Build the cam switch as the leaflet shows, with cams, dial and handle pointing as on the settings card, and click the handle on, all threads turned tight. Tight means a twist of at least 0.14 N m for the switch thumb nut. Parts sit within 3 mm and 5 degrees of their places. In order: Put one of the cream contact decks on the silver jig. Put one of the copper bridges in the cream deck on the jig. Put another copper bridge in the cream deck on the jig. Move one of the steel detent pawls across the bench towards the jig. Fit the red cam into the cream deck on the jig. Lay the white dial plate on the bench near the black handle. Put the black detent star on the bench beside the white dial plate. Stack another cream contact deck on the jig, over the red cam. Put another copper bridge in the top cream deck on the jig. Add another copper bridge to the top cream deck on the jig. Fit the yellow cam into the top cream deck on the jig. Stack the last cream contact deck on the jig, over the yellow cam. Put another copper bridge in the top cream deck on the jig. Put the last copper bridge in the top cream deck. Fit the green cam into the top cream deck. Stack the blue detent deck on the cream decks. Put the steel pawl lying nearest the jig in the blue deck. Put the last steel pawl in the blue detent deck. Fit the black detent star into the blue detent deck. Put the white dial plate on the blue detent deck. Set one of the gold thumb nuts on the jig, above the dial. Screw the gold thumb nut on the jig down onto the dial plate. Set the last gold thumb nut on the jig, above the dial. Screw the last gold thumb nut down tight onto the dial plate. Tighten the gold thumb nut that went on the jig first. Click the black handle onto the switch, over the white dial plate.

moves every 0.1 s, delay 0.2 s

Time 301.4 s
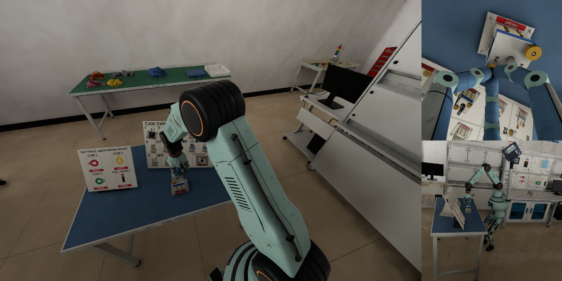C543 R463662359500600501401500515005t500491645i510505645m491506645e504539310

R500502500500559500500
R500502500500559500500
R500502500500559501500
R500502500500560501500
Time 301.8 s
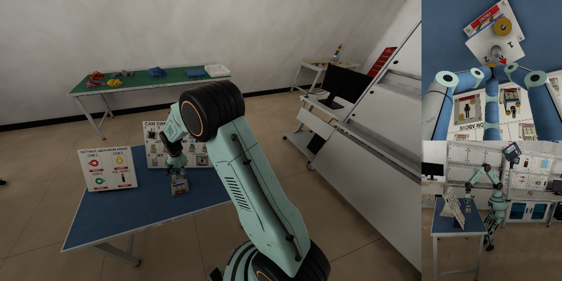C543 R463662359500600500458500591005t500491645i510505645m491506645e504539310

R500502500500560500500
R500502500500559500500
R500502500500559500500
R500502500500559500500
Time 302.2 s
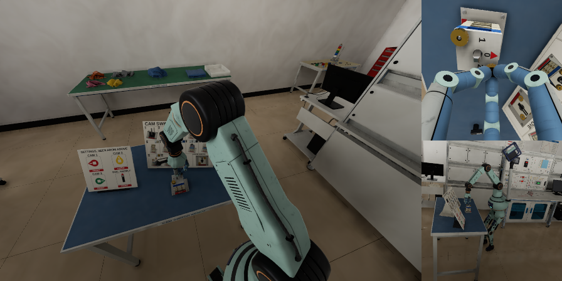C543 R463662359500600500535500594005t500491645i510505645m491506645e504539310

R500502500500560500500
R500502500500559501500
R500502500500559500500
R500502500500560500500
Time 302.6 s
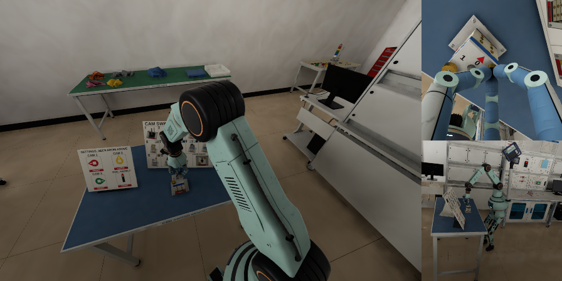C543 R463662359500600500594500534005t500491645i510505645m491506645e504539310

R500502500500559500500
R500502500500556500500
R500500500500536500500t500501500i496499498m503498498
R500499500500509500500t500497501i499501500m499500500
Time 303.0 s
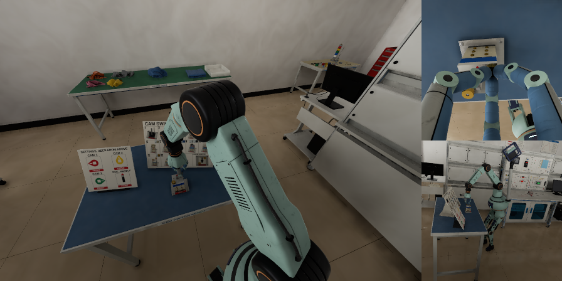C543 R463662359500600500587500451005t500491645i510505645m491506645e504539310

R500498500500478500500t500495502i502502501m497501501
R500498500500454500500m497502502
R500499500500444499500
R500500500501441499500i501501501m499501501
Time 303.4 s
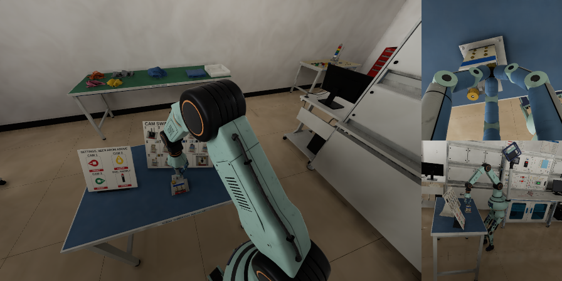C543 R463661359500600500596500473010t500487646i511506646m489506646e504539310

R500501500500441500500
R500500500500441500500
R500500501500441500500
R500500500500440500500
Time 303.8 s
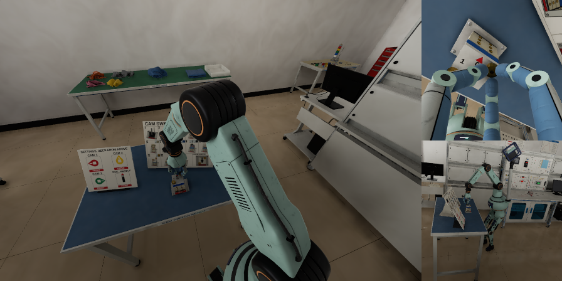C543 R463661359500600500582500558012t500486647i512507647m488507647e504539310

R500500500500440500500
R500500500500442500500
R500500500500441499500
R500501500500441499500
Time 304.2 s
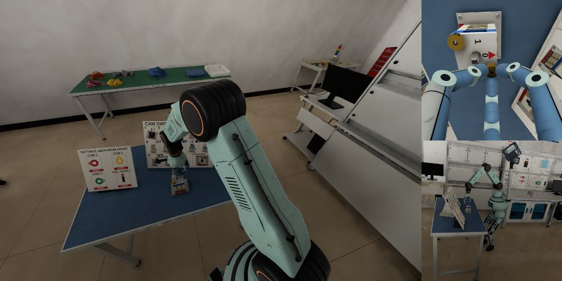C543 R463661359500600500505500600012t500486647i512507647m488507647e504539310

R499501500500441500500
R500500500500442500500
R500500500500440500500
R500500500500441499500
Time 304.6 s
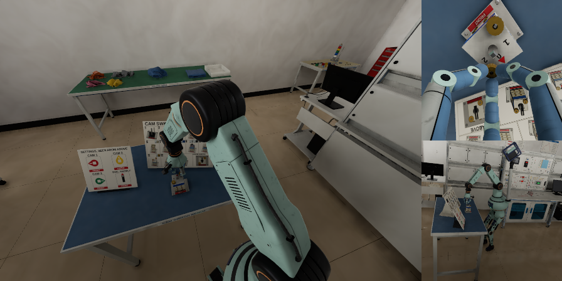C543 R463661359500600500426500567012t500486647i512507647m488507647e504539310

R500500500500441499500
R500500500500440500500
R500500500500441500500
R500500500500441500500
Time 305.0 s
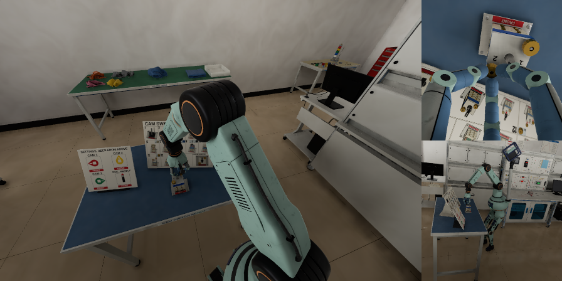C543 R463661359500600500404500472012t500486647i512507647m488507647e504539310

R500500500500442500500
R500500500500442500500
R500500500501440499500
R500501500501441500500t500498500i502501500m498501500
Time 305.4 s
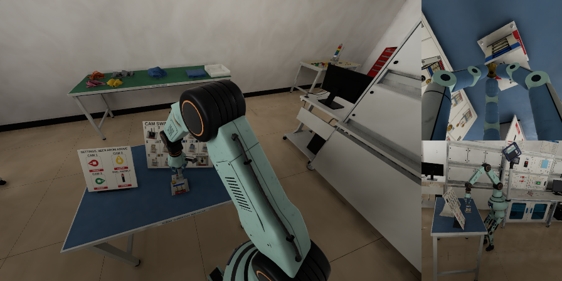C543 R463661359500600500461500408012t500486647i512507647m488507647e504539310

R500502500500441500500
R501503500500445500500t500505500i496497500m505497500
R500502500500466500500t500505500i496497500m505497500
Rt500503500m501500500
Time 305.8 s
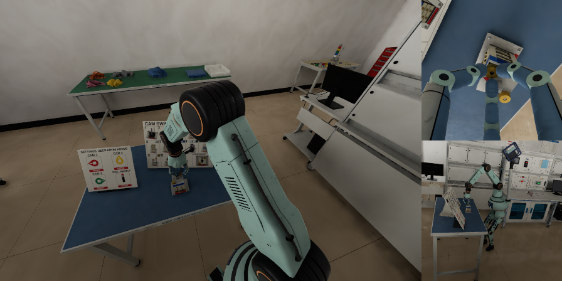C543 R463662359500600500536500407014t500485647i513508647m487507647e504539310

R500501499500498500500t500502498i496497497m505499497
Rt500505497i493495495m508497495
hold
R500501500
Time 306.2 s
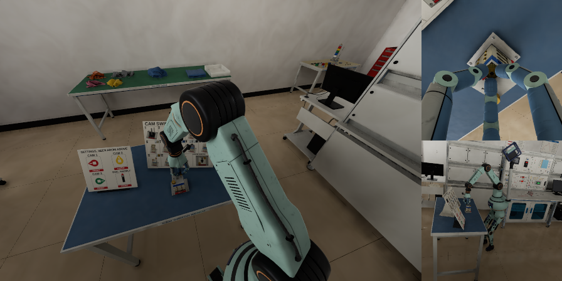C543 R463662359500600500546500411007t500488646i510506646m490505646e504539310

Rt500504498i494497497m507497497
Rt500504498
Ri493496497
hold
R500502501500505500500
R500502501500525500500
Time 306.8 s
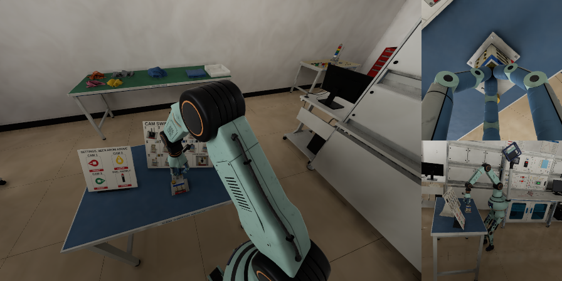C543 R463662359500600500546500411005t500491645i510505646m490504646e504539310

R500502500500547500500
R500502500500558500500
R500502501500561500500
R500502501500561500500
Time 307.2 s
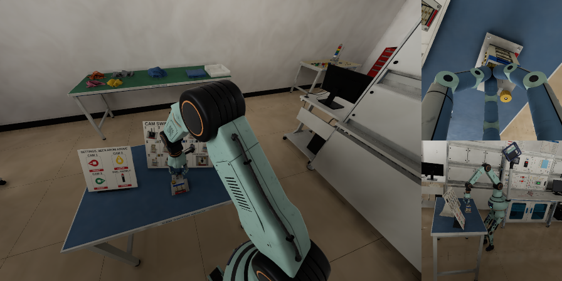C543 R463662359500600500490500400005t500491645i510505646m490504646e504539310

R500502500500561500500
R501502500500561500500
R501502500500560500500
R501502500499560500500
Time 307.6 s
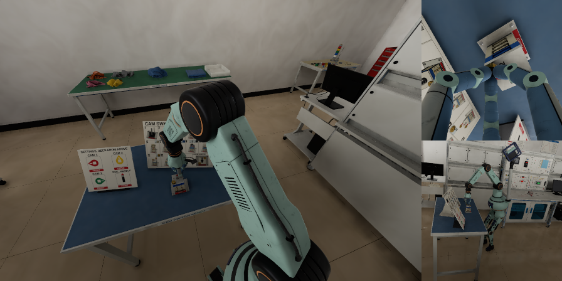C543 R463662359500600500411500455005t500491645i510505646m490505646e504539310

R500502500499561501500m507497496
R500502500500561500500
R500502500500560500500
R500502500500561500500
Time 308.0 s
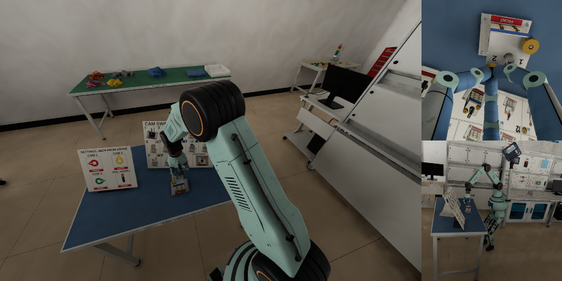C543 R463662359500600500405500531005t500491645i510505646m491505646e504539310

R500502500500560500500
R500502499500561500500
R500502499500560501500
R500502499500561501500
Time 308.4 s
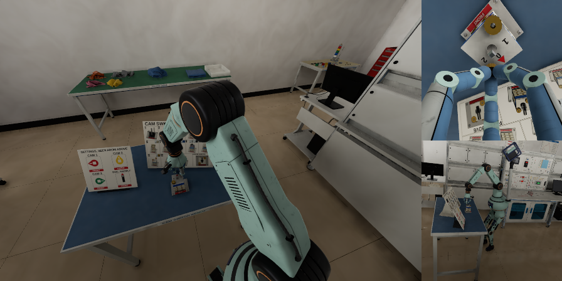C543 R463662359500600500476500597005t500491645i509505646m490504646e504539310

R500502500500561500500
R500502500499562500500
R500502500500560501500
R500502500500560500500
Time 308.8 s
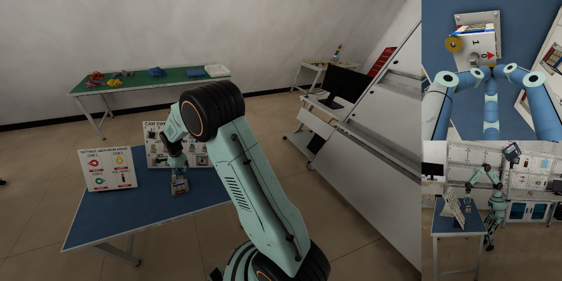C543 R463662359500600500562500579005t500491645i510505646m490504646e504539310

R499502500500560500500
R499502500500561500500
R499502500500561500500
R499502500500560500500
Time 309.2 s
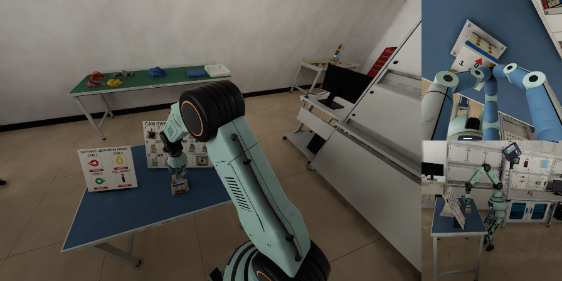C543 R463662359500600500599500513005t500491645i510505646m490505646e504539310

R500502500500557501500
R500501500500536501500t500501499i496498497m505498497
R500499500500510500500t500498501i500501500m501501500
R499499501500478499500t500496502i502502501m498503501
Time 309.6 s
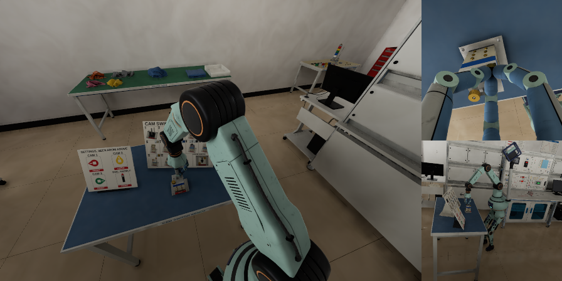C543 R463662359500600500582500443005t500490645i510505646m490504646e504539310

R499498501500454500500t500495502i503503501m497503501
R500499500500444500500i503502501m497503501
R501500500500441500500m498501500
R500501500500440500500
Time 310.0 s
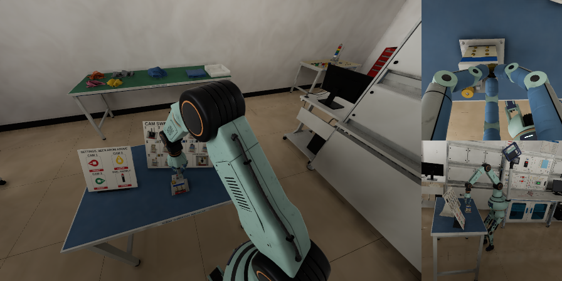C543 R463661359500600500600500506013t500486647i512507647m488507647e504539310

R500500500500441500500
R500500500500440500500
R500500500500442500500
R500500500500442500500
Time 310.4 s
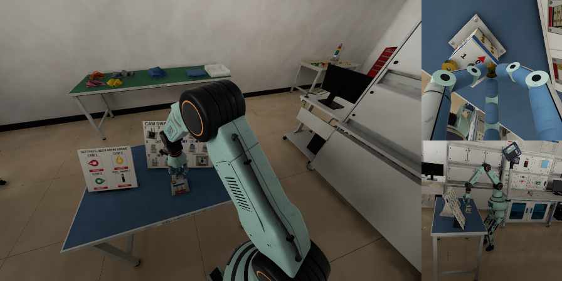C543 R463661359500600500557500582014t500485647i512507647m487507646e504539310

R500500500500441500500
R500500500500441500500
R500500500500441500500
R500500500500441499500
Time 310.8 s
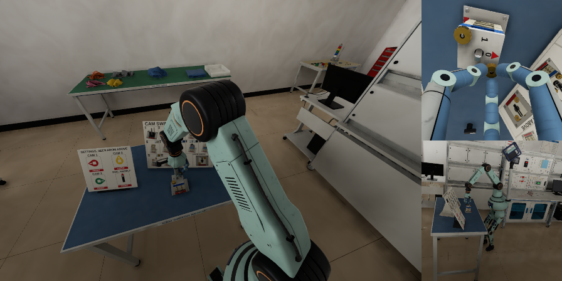C543 R463661359500600500483500599014t500485647i512507647m487507646e504539310

R500501500501441499500
R500501500500441500500
R500500500500440500500
R500500500500440500500
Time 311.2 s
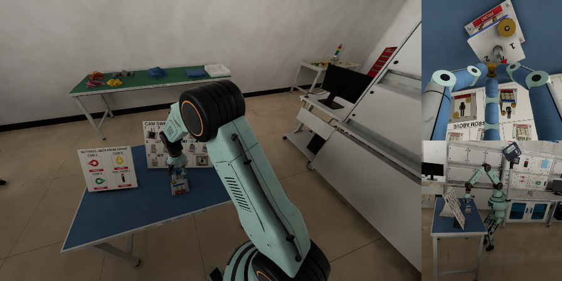C543 R463662359500600500413500549014t500485647i512507647m487507646e504539310

R500500500500441500500
R500500500500441499500
R500500500500440499500
R500500500500441500500
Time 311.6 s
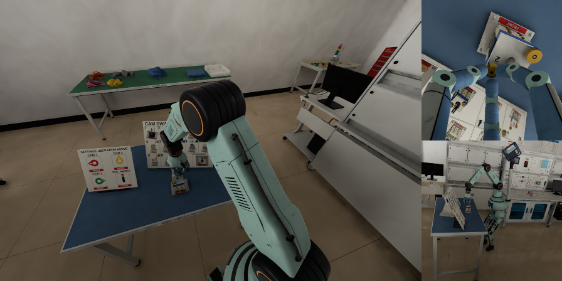C543 R463662359500600500408500462013t500485647i512507647m487507646e504539310

R500500500500441500500
R500500500500441500500
R500501500500441500500t500499500i501501500m499500500
R500502500501441500500
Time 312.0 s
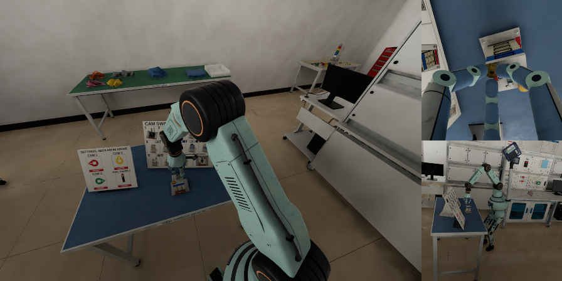C543 R463661359500600500472500404013t500485647i512507647m487507646e504539310

R500503499501445500500t500506500i496497500m504498500
R500502499500465500500t500506500i496497500
Rt500506500i500499500
R501501500t500503497i496497497m504500498
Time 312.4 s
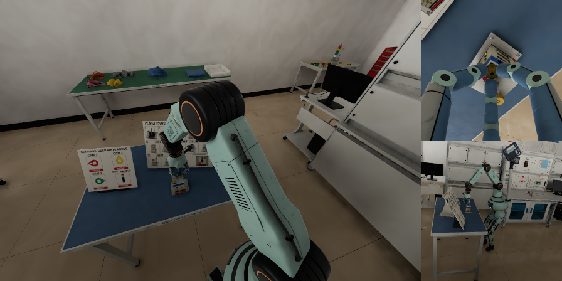C543 R463662359500600500544500410011t500487648i512508648m488505647e504539310

R501502500500500500500t500506496i493494495m507498496
Rt500505496
Rt500505498i493495497m508498497
Rt500504498i493496497m507498497
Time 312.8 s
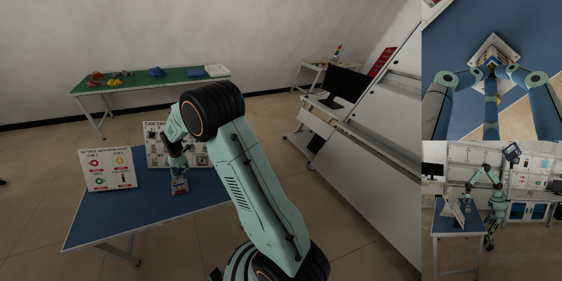C543 R463662359500600500545500411006t500490645i510506645m490504645e504539310

Rt500504499
Ri493496496
hold
R500502500500505500500
R500502500500525500500
R500502500500547500500
